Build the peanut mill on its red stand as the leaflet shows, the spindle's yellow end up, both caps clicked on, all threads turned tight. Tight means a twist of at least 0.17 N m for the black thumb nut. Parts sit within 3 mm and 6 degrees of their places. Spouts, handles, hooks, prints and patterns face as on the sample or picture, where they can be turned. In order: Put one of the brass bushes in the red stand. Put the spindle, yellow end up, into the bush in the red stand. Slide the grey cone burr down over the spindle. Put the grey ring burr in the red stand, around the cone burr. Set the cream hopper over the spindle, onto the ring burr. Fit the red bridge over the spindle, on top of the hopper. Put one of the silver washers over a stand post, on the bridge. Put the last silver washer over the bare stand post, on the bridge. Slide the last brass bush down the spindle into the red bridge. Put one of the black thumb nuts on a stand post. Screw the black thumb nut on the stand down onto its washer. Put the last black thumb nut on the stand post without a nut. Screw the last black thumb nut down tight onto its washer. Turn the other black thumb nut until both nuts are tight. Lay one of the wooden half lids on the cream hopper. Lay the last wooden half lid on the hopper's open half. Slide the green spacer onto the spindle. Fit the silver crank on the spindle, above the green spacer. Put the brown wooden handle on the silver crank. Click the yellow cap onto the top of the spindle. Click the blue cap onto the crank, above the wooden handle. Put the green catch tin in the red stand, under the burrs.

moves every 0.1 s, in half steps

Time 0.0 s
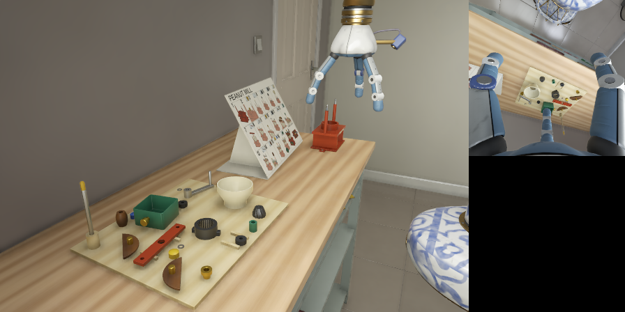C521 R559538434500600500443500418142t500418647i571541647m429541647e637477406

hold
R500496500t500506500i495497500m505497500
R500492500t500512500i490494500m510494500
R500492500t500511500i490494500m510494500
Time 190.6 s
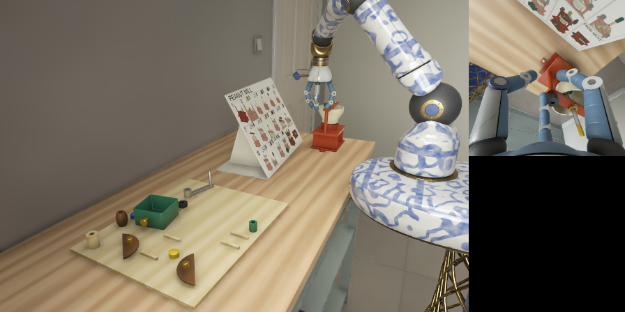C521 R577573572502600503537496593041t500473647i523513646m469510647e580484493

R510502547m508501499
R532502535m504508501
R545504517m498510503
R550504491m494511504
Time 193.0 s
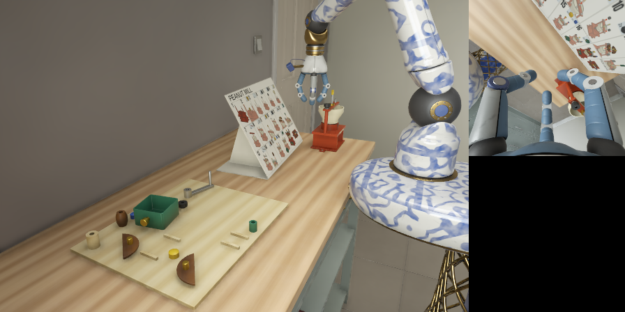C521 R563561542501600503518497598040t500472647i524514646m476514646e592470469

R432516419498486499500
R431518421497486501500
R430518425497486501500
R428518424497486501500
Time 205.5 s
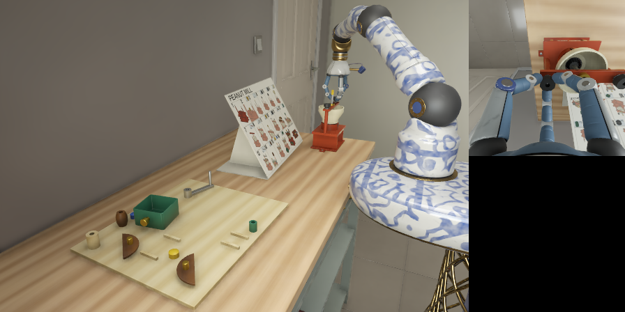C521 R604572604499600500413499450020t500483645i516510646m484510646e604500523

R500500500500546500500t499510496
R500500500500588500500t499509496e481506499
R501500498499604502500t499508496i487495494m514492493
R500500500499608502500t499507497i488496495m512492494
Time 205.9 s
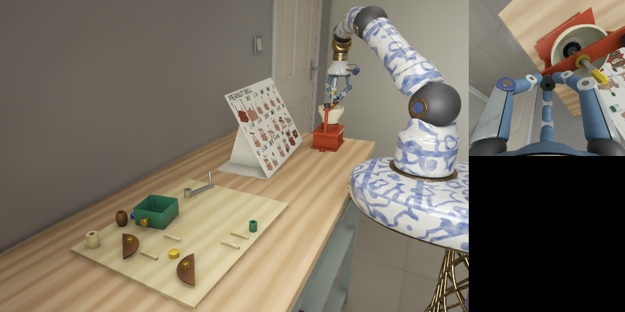C521 R604572604498600501401498511020t500483645i516509646m484510646e601500523

R500500500498608499500t499506497i489497495m511493494
R500502500498610499500t499506497
R500502500500610500500i490498496m510493495
R500502500500602500500t500505498i492498497m509495496e481510499
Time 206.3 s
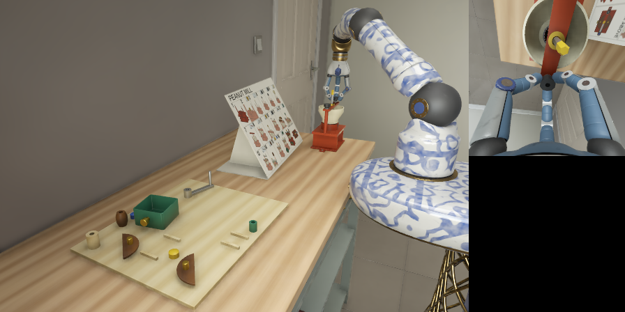C521 R604572604499600501441499581020t500483646i517509646m484510646e598502522

R500502500499564502500t500502500i497499499m503498499
R502500501499522502500t500499500i501500500m500501500
R502502501t500499500i501501500m499501500
Rt500498500i501501500m498501500
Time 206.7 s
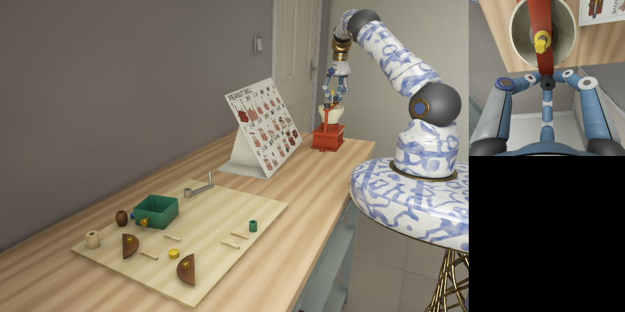C521 R604573604498600501457499590024t500481646i519510646m483511646e596503522

Rt500498500i501502500m497501500
Rt500494500i504503500m495502500
Rt500494500i504504500
R500498500i503502500m496501500
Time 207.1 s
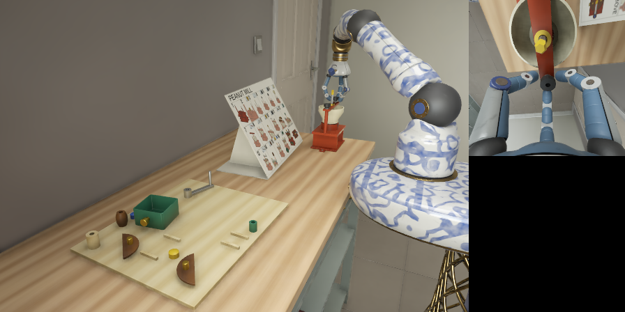C521 R604573604498600501457499590034t500475646i522513646m479513646e596503523

Rm497501501
R496498500t500499501
R476498508
R456498516t500499500
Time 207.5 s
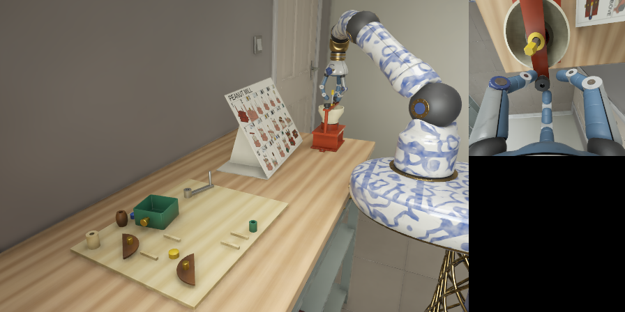C521 R601572605499600501457499590037t500473647i523513646m477514647e596504523

R460498528
R475498540
R501500543500500500500
R520502539
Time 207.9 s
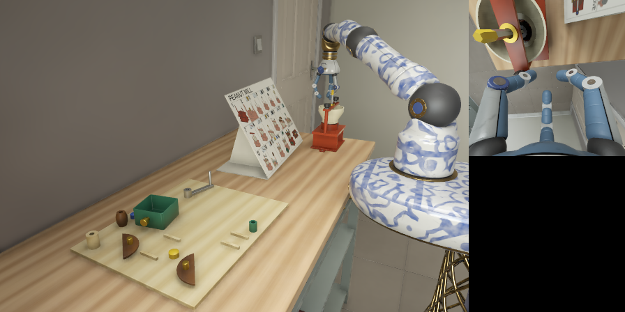C521 R596572613499600500457499590037t500474646i523513646m477514647e599514530

R541502522t500501500
R548502503
R539500480
R524500464t500494502
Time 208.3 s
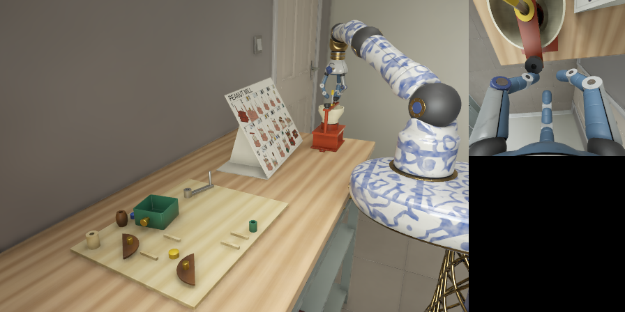C521 R605572612499600500457499590035t500477645i523513646m477514647e604514531

R499500457t500493502
R481500459t500494502
R463500473
R457500495e474504495
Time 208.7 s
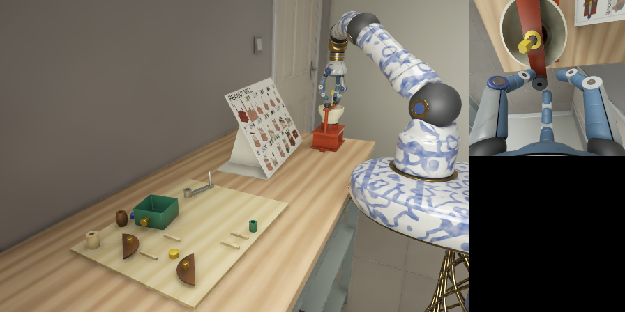C521 R600572606499600501457499590039t500470648i523513646m477514647e597505524

R465500519t500502500
R478500537t500503499
R499500542
R520500537t500504499
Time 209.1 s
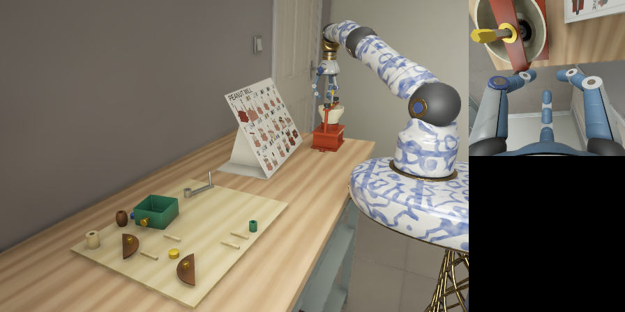C521 R596572613499600500457500590037t500473647i523513646m477514647e599515530

R541502522t500502499
R548502503
R539500480
R524500464t500495502
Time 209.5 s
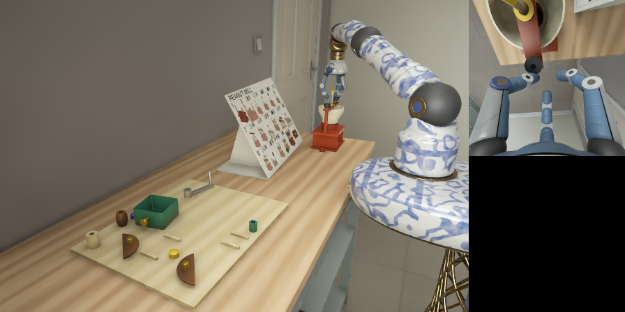C521 R605573612499600500457499590034t500478645i523513646m477514647e603515531

R502500456t500494502
R481500459t500494502
R462500475t500496501
R456500497
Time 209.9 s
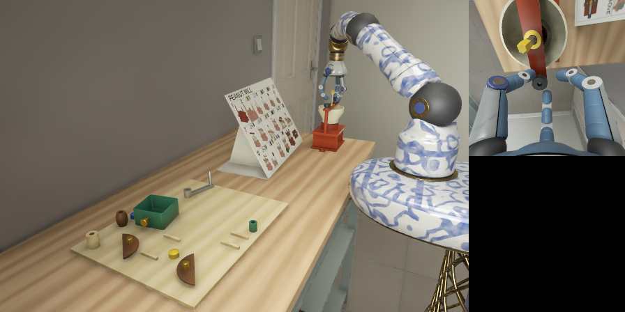C521 R600573606499600501457499590039t500470647i523513646m477514647e596505524

R465500519
R479500535t500501500
R500500540t500502500
R520500539t500504499
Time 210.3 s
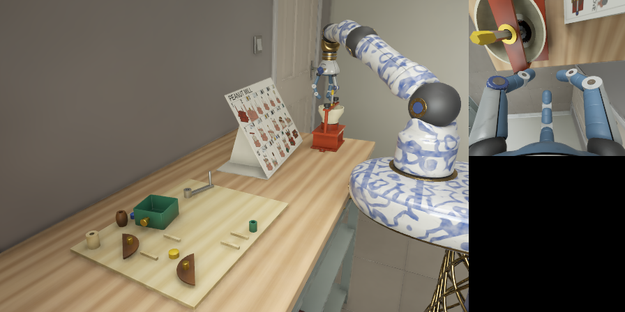C521 R596572613499600500457499590038t500472647i523513646m477514647e599514530

R543502522t500504499
R549502501
R532500467
R512502438t500494502e444412439
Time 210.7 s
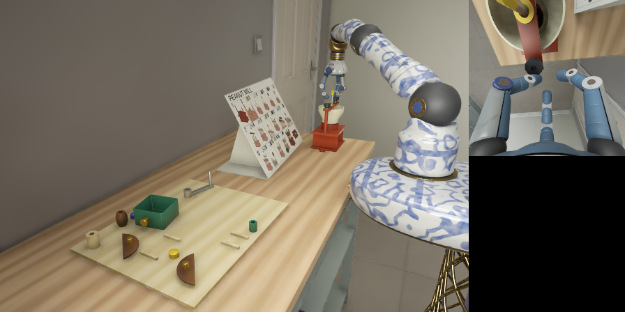C521 R605573612499600501457499590029t500486642i523513646m477514647e602513530

R499500434t500489504
R488500453t500482506
Rt500490503
Rt500499500
